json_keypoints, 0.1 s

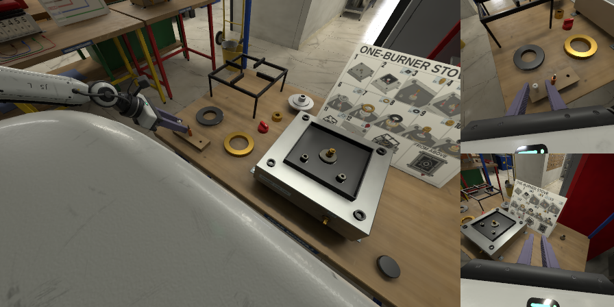R 456 -336 1113, 73 39 -56, 47 -88 0, 19. L 374 479 842, 61 -19 -77, -29 -96 1, 42. Base. Camera 127 46 1301, 46 37 -81, 63 -78 0
{"right": {"points": [368.1, -383.0, 1180.5, 446.5, -318.7, 1113.5, 465.0, -353.5, 1113.3]}, "left": {"points": [300.6, 502.4, 933.7, 365.2, 449.4, 842.1, 383.4, 509.1, 841.6]}, "base": [0.0, 0.0, 0.000]}

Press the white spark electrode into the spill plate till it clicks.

{"right": {"points": [368.1, -383.2, 1180.2, 446.5, -318.8, 1113.1, 465.0, -353.6, 1112.9]}, "left": {"points": [300.3, 502.6, 933.8, 370.7, 468.9, 842.0, 377.2, 490.3, 841.8]}, "base": [0.1, 0.0, 0.000]}
